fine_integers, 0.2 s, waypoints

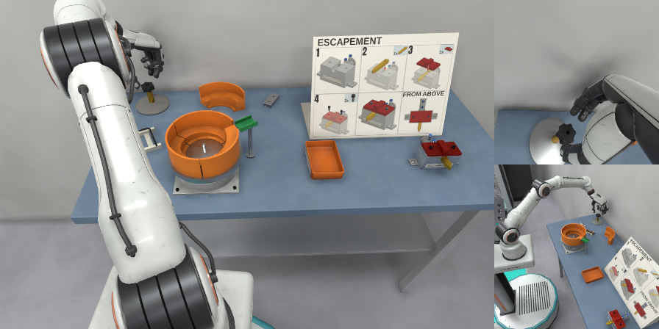R 805 294 975, 0 -1 -100, 90 -44 0, 57, tips 21 27 177, 33 106 178, 9 105 178, -14 57 94, -30 55 84. Base. Camera -69 -130 1538, 67 7 -74, 8 -100 -1
80523,29353,97476,26654,16559,-89,5670,2142,2725,17683,3328,10566,17824,914,10485,17785,-1390,5683,9370,-3018,5549,8424,0,0,0

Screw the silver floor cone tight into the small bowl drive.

80536,29320,95986,26646,16568,-83,5626,2147,2734,17684,3339,10585,17782,912,10489,17780,-1393,5683,9352,-2982,5541,8431,-3,11,0
